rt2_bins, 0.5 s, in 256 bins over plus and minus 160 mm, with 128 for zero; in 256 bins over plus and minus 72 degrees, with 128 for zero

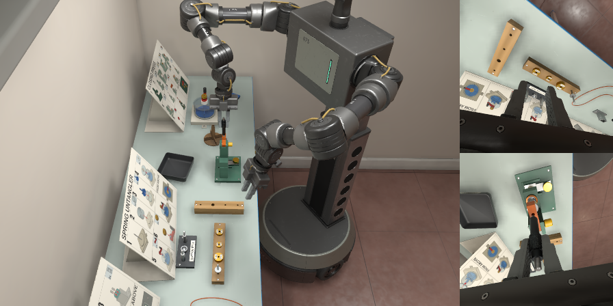R 435 -149 263, 14 23 -96, -85 53 0, 18. L 527 168 213, 34 -7 -94, 20 98 0, 30. Base. Camera 1102 979 1404, -37 -60 -71, -85 52 1

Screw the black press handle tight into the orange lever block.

0 124 125 128 133 124 128 255 128 128 128 128 128 128 187 128 128 128
